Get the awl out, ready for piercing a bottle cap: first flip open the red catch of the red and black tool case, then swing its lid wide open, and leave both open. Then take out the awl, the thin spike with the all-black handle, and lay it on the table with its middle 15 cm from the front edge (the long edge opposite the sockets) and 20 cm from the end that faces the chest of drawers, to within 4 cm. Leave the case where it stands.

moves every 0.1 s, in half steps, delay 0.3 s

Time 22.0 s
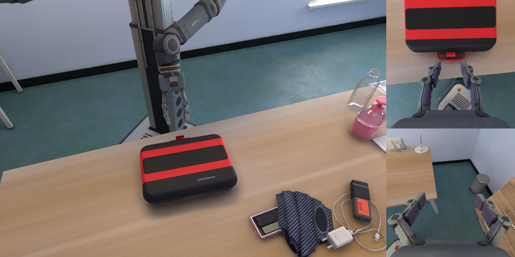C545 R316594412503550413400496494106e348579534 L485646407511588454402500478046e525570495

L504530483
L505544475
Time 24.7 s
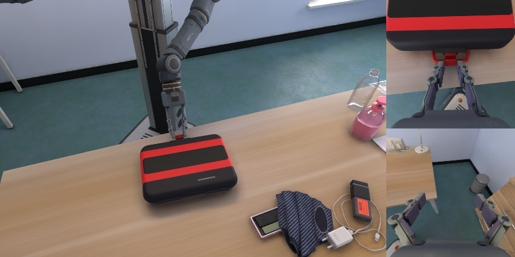C545 R316594412503550413400496494106e348579534 L485663406512581443402500479028e511577501

L501502503
hold
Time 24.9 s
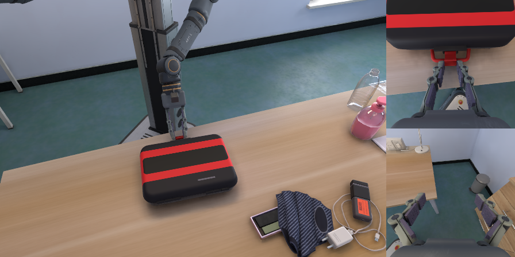C545 R316594412503550413400496494106e348579534 L485664406513581442402500479028e511577501

hold
L500496500500500500540
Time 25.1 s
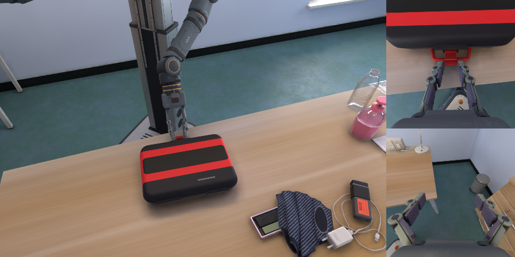C545 R316594412503550413400496494106e348579534 L485665407513581443402500479038e511577501

L502492497500500500540
L502486494500500500540
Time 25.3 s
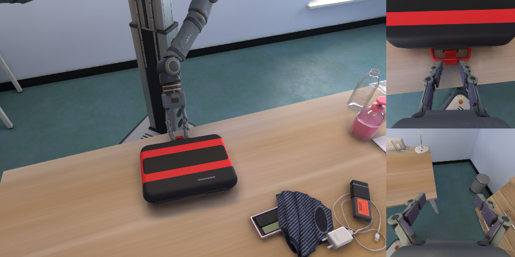C545 R316594412503550413400496494106e348579534 L485665407512581443402500479038e511577501

L504480491500500500534
L503476488
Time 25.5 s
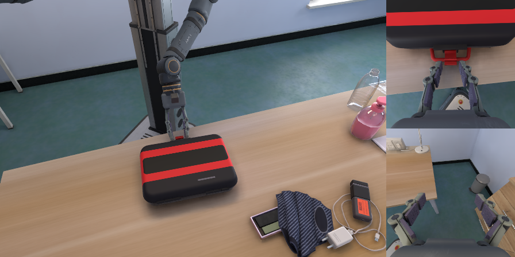C545 R316594412503550413400496494106e348579534 L485665407512581443402500479043e511577501

L505480489
L503484492
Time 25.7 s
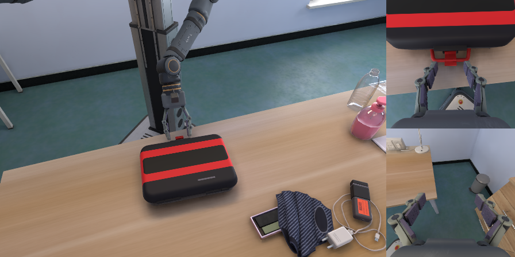C545 R316594412503550413400496494106e348579534 L485664406512581443402500479067e511577501

L503490495
L502492497
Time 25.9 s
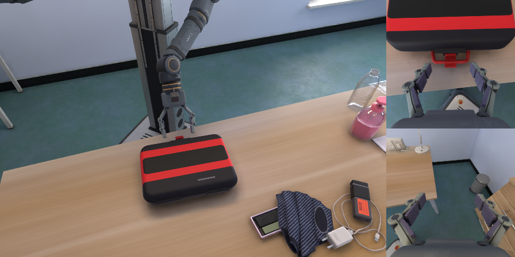C545 R316594412503550413400496494106e348579534 L485662405512581443402500479088e512577500

hold
hold
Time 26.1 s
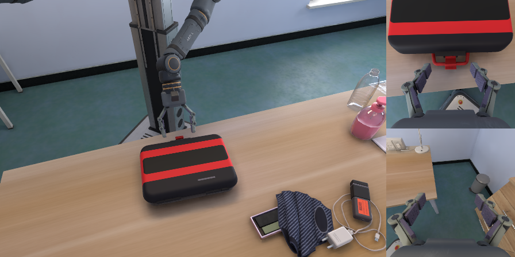C545 R316594412503550413400496494106e348579534 L485661404512581443402500479088e513576500

hold
L504500491
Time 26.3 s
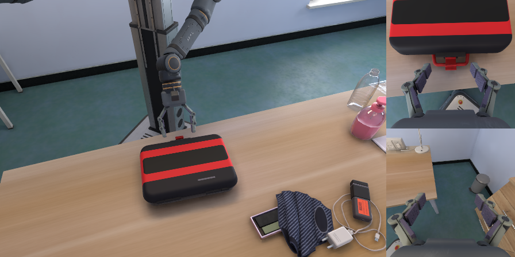C545 R316594412503550413400496494106e348579534 L485660404512581443402500479088e514576499

L506502480
L507502476
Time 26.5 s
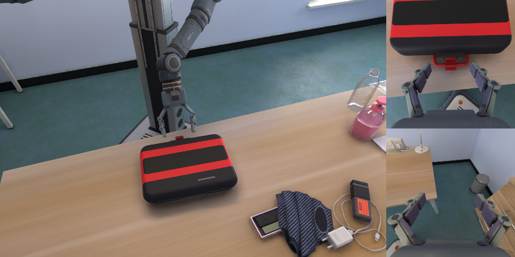C545 R316594412503550413400496494106e348579534 L485660404512581443402500479088e514576499

L506502477
hold
